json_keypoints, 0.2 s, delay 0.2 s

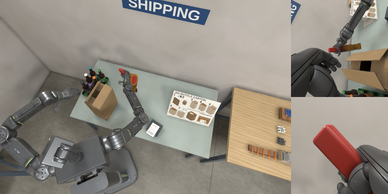R 675 -438 1087, 85 35 -39, 47 -82 31, 0, tips 1 29 99, 16 27 67, 4 26 68, -7 22 68, -15 24 68. L 499 -36 1269, 32 -10 -94, 0 99 -11, 64, tips 13 -1 104, 17 -77 106, 3 -78 105, -10 -79 102, -23 -79 90. Base. Camera -156 -304 2370, 37 -16 -91, -40 -92 0
{"right": {"points": [572.0, -479.1, 1133.8, 669.9, -429.4, 1084.2, 679.4, -445.9, 1090.5], "thumb": [0.5, 28.8, 98.7], "index": [16.0, 27.2, 67.4], "middle": [4.3, 26.0, 67.8], "ring": [-6.6, 21.9, 67.8], "little": [-15.5, 24.0, 67.7]}, "left": {"points": [460.1, -23.7, 1382.3, 498.6, 6.1, 1264.8, 498.6, -77.8, 1273.8], "thumb": [12.7, -0.6, 104.4], "index": [17.4, -77.5, 105.6], "middle": [3.0, -77.6, 105.2], "ring": [-10.4, -78.7, 101.9], "little": [-23.4, -79.1, 90.2]}, "base": [0.0, 0.0, 0.000]}

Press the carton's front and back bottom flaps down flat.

{"right": {"points": [641.3, -466.3, 1175.8, 743.9, -411.3, 1145.2, 751.2, -429.8, 1143.1], "thumb": [0.9, 35.7, 97.1], "index": [16.0, 27.5, 61.8], "middle": [4.4, 25.5, 62.3], "ring": [-6.4, 20.5, 65.0], "little": [-13.1, 23.2, 66.7]}, "left": {"points": [469.3, -77.9, 1326.2, 519.1, -55.0, 1211.4, 495.6, -136.2, 1216.2], "thumb": [12.9, -0.5, 104.4], "index": [18.1, -78.1, 105.5], "middle": [3.1, -77.8, 105.2], "ring": [-10.4, -78.5, 101.9], "little": [-23.4, -79.1, 90.4]}}
